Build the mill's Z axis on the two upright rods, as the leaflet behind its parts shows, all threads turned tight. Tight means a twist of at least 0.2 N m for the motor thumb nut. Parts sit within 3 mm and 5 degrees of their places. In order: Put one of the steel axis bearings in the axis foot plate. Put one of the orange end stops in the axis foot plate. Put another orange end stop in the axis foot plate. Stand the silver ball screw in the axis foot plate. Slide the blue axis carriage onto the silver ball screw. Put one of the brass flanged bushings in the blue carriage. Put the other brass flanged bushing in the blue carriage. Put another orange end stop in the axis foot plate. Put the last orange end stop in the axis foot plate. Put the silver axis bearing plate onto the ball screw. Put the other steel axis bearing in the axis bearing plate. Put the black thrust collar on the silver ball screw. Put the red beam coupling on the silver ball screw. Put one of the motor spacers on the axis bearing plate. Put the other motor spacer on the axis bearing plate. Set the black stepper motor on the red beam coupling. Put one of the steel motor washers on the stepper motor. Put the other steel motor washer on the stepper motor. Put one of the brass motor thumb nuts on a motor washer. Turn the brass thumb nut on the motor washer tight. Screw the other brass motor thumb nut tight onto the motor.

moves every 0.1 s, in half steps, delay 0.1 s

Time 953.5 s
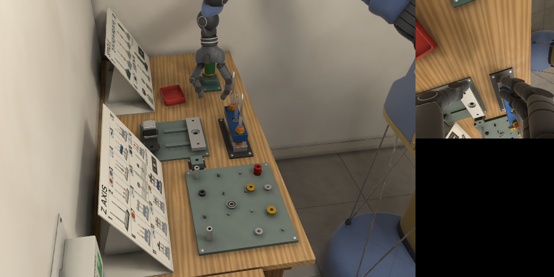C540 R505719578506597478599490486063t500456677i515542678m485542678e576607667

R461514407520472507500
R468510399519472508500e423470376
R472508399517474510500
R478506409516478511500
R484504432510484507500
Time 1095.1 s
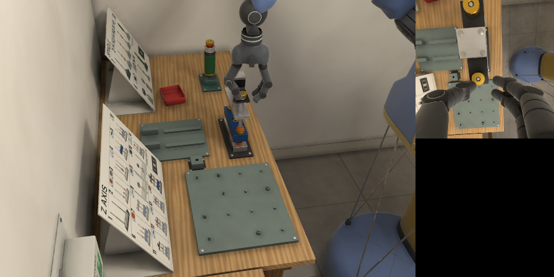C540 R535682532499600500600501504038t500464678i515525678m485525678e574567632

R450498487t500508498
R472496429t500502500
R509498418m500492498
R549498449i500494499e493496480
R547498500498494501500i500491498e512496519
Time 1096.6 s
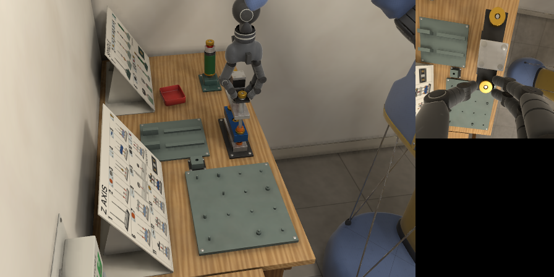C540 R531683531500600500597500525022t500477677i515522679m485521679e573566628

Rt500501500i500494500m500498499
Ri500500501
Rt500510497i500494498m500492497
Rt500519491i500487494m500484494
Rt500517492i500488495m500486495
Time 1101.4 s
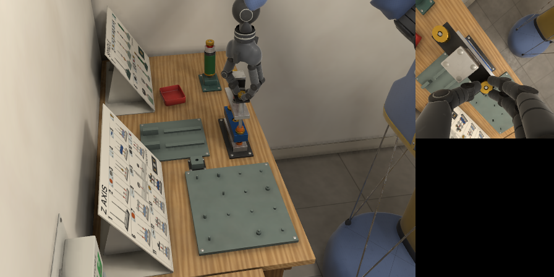C540 R531683532500600500584500446012t500482676i515515676m485518677e571570630

Rt500513495i500495498m500490496
Rt500501500i500499500m500499500
Rt500499500i500502500m500501500
Rt500498500i500503500m500503500
Rt500497499i500504500m500504500
Rt500495499i500507500m500507500
Rt500494500i500509501
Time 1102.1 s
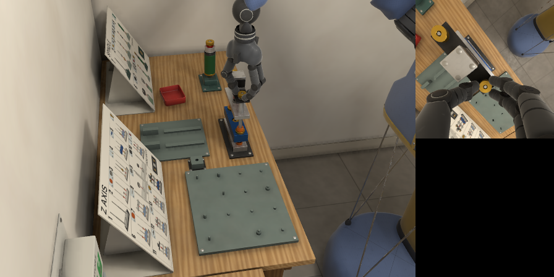C540 R531683531500600500584500446021t500477676i515519676m485521678e570570630

hold
Ri500504501m500502500
Ri500501501
R502490499500498500500
R502478499500492500500
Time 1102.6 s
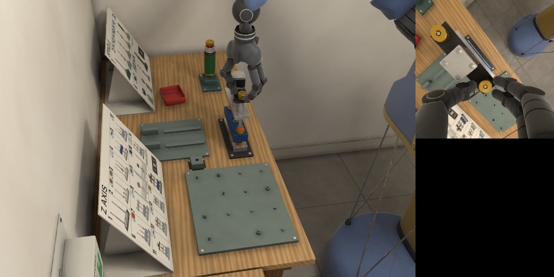C540 R531682531500600500584500446032t500472676i515527678m485526678e571570630

R503462498501482502500
R506446498501472502500
R513438498500468500500t500491500i500509500m500510500e527466503
R523438501500466500500t500483500i500518500m500518500e532466506
R531442502500466500500t500478500i500523500m500523500e541456505
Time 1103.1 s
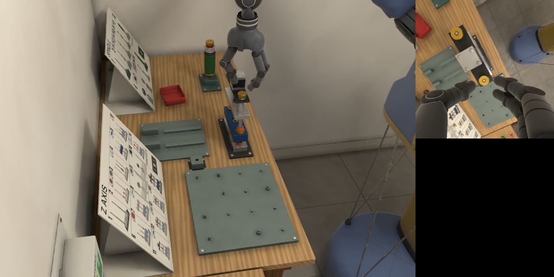C540 R533670531500600500594500467048t500464676i515534678m485534678e577562631

R538444504500466500500e551442502
R537450503500470500500i500509500e545452504
R528462501500478500500e529474506
R518480501500486500500
R507492500
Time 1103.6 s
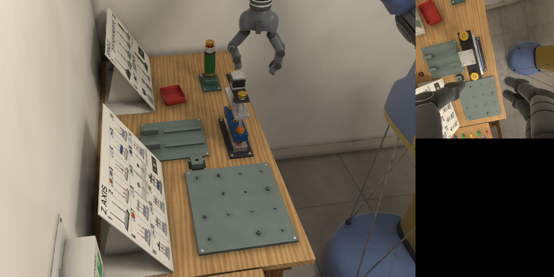C540 R541659533499600500600501490080t500448676i515550678m485550678e587552632

hold
hold
R503496498
hold
hold
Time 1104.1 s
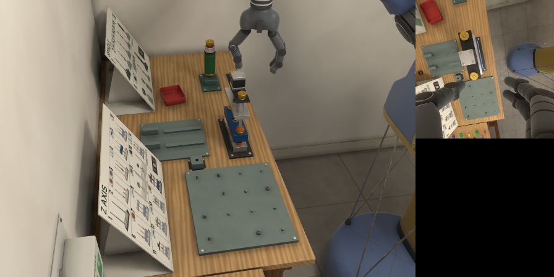C540 R541659533499600500600500491080t500448676i515550678m485550678e587552632

hold
R503496498
hold
hold
hold
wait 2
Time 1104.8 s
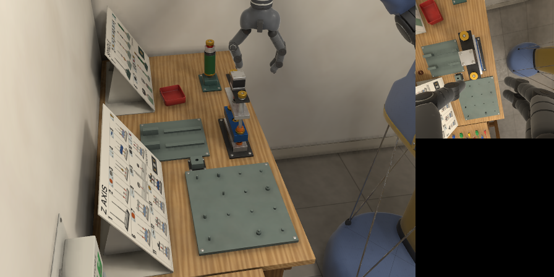C540 R541659533500600500600500491080t500448676i515550678m485550678e587552632

hold
hold
hold
hold
hold
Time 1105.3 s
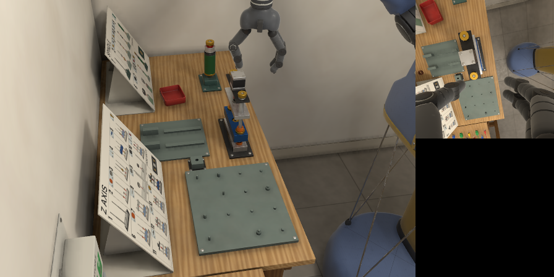C540 R541659533500600500600500491080t500448676i515550678m485550678e587552632

done
